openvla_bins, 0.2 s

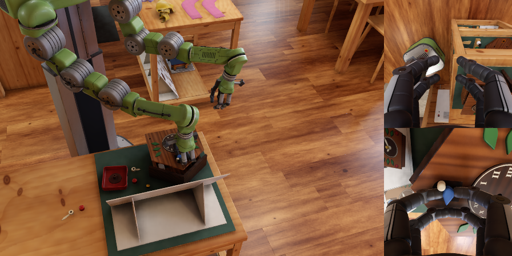R -36 121 1504, -6 66 75, -41 -71 58, 12, tips 18 -13 130, 18 15 131, -18 5 129, -18 -5 129. L 118 -113 1690, -27 71 65, 28 70 -66, 27, tips 18 21 146, 18 -22 146, -18 -22 146, -18 22 146. Base. Camera 1277, 3 -69 -72

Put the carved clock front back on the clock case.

128 130 129 130 127 127 0 128 128 128 128 128 128 128 128 128 128 128 128 128 128 128 128 128 128 55 128 128 128 128 128 128 128 128 128 128 128 128 128 128 128
